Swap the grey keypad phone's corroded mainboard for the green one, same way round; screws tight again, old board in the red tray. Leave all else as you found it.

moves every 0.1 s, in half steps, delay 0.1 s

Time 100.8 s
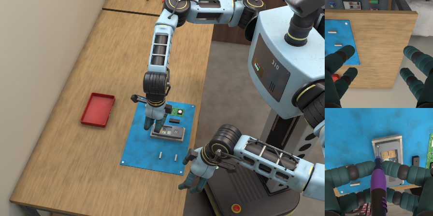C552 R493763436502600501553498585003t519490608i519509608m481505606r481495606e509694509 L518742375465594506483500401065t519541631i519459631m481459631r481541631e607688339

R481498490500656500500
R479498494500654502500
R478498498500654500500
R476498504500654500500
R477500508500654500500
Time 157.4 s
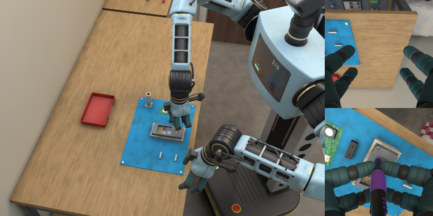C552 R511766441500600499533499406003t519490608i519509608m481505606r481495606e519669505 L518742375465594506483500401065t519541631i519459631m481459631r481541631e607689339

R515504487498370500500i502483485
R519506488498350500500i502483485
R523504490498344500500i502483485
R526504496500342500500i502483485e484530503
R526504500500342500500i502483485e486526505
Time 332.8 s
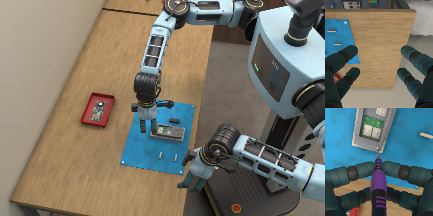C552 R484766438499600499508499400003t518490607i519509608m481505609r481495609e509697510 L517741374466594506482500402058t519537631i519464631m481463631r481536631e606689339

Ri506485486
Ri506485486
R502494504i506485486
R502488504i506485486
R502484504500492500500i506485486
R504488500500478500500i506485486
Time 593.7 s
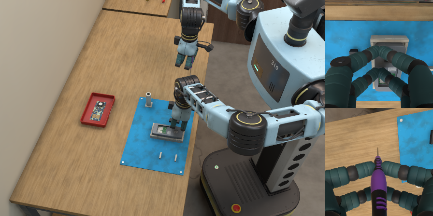C552 R519747494497600497465496406003t518490607i519509607m481505609r481495609e532707570 L512773443490600502482500402000t519506630i519496631m481495630r481505630e552692379

Ri507485486 Lt500491495i500517490m500515491r500485491
Ri507485486 L504496498t500494496i500513491m500512492r500489492
Ri507485486 L504488498t500500498i500504496m500503496r500497496
Ri507485486 L504478498t500508501i500492500m500492500r500508500
Ri507485486 L502470500t500512502i500486502m500487502r500513502
Ri507485486 L502468500504498500500i500487502r500512502
Ri507485486 L502474500510492497500t500505501i500492501m500493501r500507501
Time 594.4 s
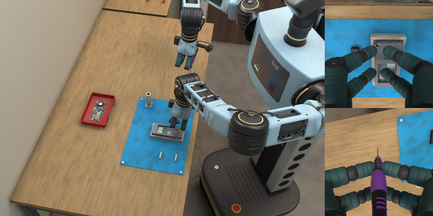C552 R519747494497600497465496406003t518490607i519509607m481505609r481495609e532707570 L512769443490599502482500402016t519517631i519485631m481485631r481515631e553690378

Ri507485486 L500482500518484496500t500501500i500497500m500498500
Ri507485486 L500490500524478496500t500499500i500500499r500499500e513504471
Ri507485486 L500492500528476496500i500501500m500501500r500499500e515510467
Ri507485486 L500492500532474495500t500498500
Ri507485486 L500490500536470493500i500501500m500501500r500499500
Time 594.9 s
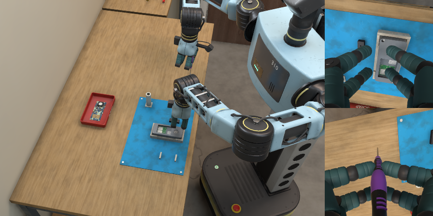C552 R519747494497600497465496406003t518490607i519509607m481505609r481495609e532707570 L512767444492598516496516401018t519517631i519483631m481483631r481517631e556691373

Ri507485486 L500488500539466492500i500501500m500501500
Ri507485486 L500488500545460490500m500501500r500499500
Ri507485486 L498488502551456489500i500501500
Ri507485486 L498488502557452489500t500499500i500501500m500501500r500499500
Ri507485486 L500488500561446489500i500501500
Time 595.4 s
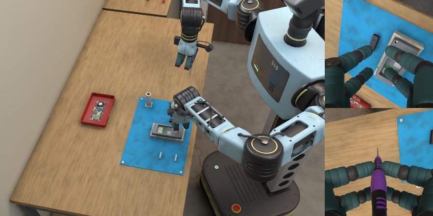C552 R519747494497600497465496406003t518490607i519509607m481505609r481495609e532707570 L511764445489589543524545414015t519516631i519484631m481484631r481516631e562698361

Ri507485486 L500488500565442488500e559550437
Ri507485486 L502488500571438488500e567550438
Ri507485486 L504490500575436487500e569554444
Ri507485486 L508492497579432487500e572554449
Ri507485486 L510496497575434487500e561538460
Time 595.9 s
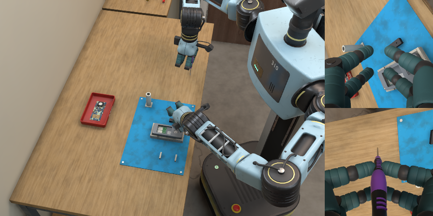C552 R519747494497600497465496406003t518490607i519509607m481505609r481495609e532707570 L511762446470562572557572461014t519515631i519485631m481485631r481515631e575708349

Ri507485486 L510498497565442488500e544528474
Ri507485486 L514498503557454489500
Ri507485486 L514498505551462491500
Ri507485486 L516502503549462492500
Ri507485486 L514506497549456492500
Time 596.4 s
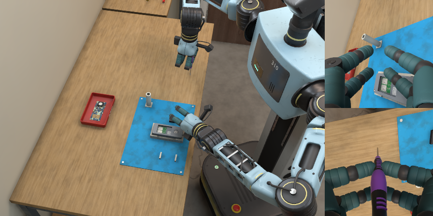C552 R519747494497600497465496406003t518490607i519509607m481505609r481495609e532707570 L512761446448534578567573513014t519515631i519485631m481485631r481515631e588724345

Ri507485486 L513508493551452491500
Ri507485486 L513510489555446491500e644672580
Ri507485486 L515512487559442491500e659660612
Ri507485486 L517516486561442489500e666644646
Ri507485486 L519518484561442489500e666618672
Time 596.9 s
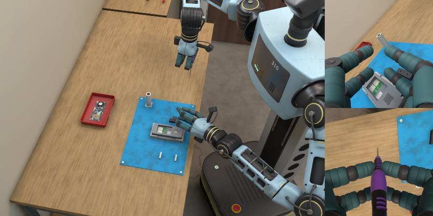C552 R519747494497600497465496406003t518490607i519509607m481505609r481495609e532707570 L515761446425510566560554559014t519515631i519485631m481485631r481515631e614757360

R502500500500498502500i507485486 L519522484557444489500e653584683
Ri507485486 L519520484551448489500
Ri507485486 L517520488545452490500
R502498500i507485486 L515518491541458490500
Ri507485486 L515516493537464491500
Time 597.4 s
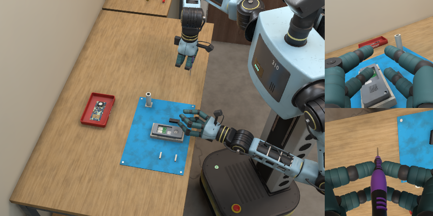C552 R520747494496600497466496406003t518490607i519509607m481505609r481495609e532707570 L518764443408497539538523590014t519515631i519485631m481485631r481515631e639768393

Ri507485486 L513514493534468493500
Rt499510492i507485486 L513510493530472493500
Ri507485486 L512508495526474494500
Ri507485486 L510506495520482496500
Ri507485486 L508504497
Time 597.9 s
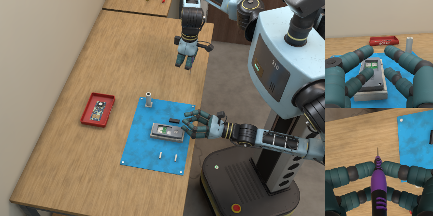C552 R519747494496600497466496406003t518490607i519509607m481505609r481495609e532707570 L520766442402495520520502598014t519515631i519485631m481485631r481515631e648765413

Ri507485486
Ri507485486 L502500498502498500500
Ri507485486
Ri507485486
Ri507485486
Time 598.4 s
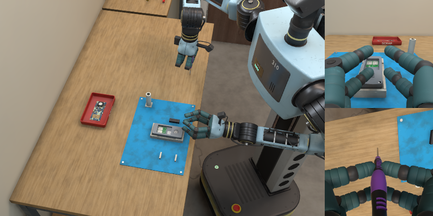C552 R519747494496600497466496406003t518490607i519509607m481505609r481495609e532707570 L520767441402495518518500598014t519515631i519485631m481485631r481515631e648764415

Ri507485486 L502502500
Ri507485486 L500508500
Ri507485486 L498516500
Ri507485486 L496520500
Ri507485486 L496522500
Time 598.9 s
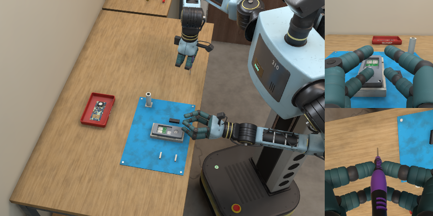C552 R519747494496600497466496406003t518490607i519509607m481505609r481495609e532707570 L519769442402495518518500598014t519515631i519485631m481485631r481515631e648765415

Ri507485486
Ri507485486
Ri507485486
Ri507485486
Ri507485486
Ri507485486 Lt500498500i500502500m500502500r500498500
Ri507485486 L500500498t500495500i500505500m500504500r500496500
Ri507485486 L498502498r500496500
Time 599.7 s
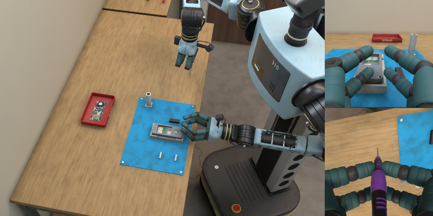C552 R519747494496600497466496406003t518490607i519509607m481505609r481495609e532707570 L519771442402495518518500598012t519514631i519486631m481485631r481514631e647765414

Ri507485486 Lt500495500i500505500m500504500r500496500
Ri507485486 Lt500495500i500505500m500504500r500496500
Ri507485486 L502500500t500495500i500505500m500504500r500496500
Ri507485486 Lt500496500i500505500m500504500r500496500
Ri507485486 Lm500504500r500496500
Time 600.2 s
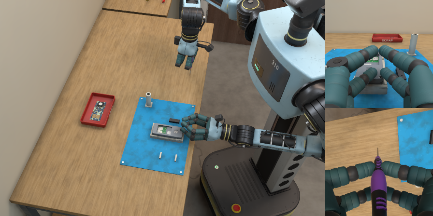C552 R519747494496600497466496406003t518490607i519509607m481505609r481495609e532707570 L518771442402495518518500598000t519507631i519492631m481491631r481509631e646765414

Ri507485486 Lt500499499i500502499m500502500r500498500
Ri507485486 Lt500496498i500506497m500504498r500496498
Ri507485486 Lt500495498m500504498r500496498
Ri507485486 Li500506498
Ri507485486 Lt500496499
Ri507485486 Lm500503499
Ri507485486 L502502500
Ri507485486 L502504500
Ri507485486 L502506498i500505498
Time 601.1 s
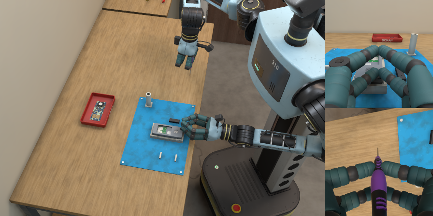C552 R519747494496600497466496406003t518490607i519509607m481505609r481495609e532707570 L518771442402495518518500598000t519506631i519493632m481493631r481506631e646765414

Ri507485486 L502506498
Ri507485486 L502506498
Ri507485486 Lt500497499
Ri507485486 L502504500
Ri507485486 Lt500497498
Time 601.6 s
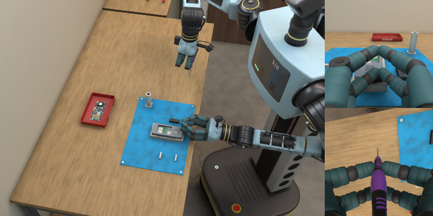C552 R520747494496600497466496406003t518490607i519509607m481505609r481495609e532707570 L518772442402495518518500598000t519506632i519493632m481494630r481506630e646766414

Ri507485487 Lr500498499
Ri507485487 Lm500502499
Ri507485486 Li500504498m500501499r500499499
Rt500510492i507485486 Lt500498499
Ri507485486
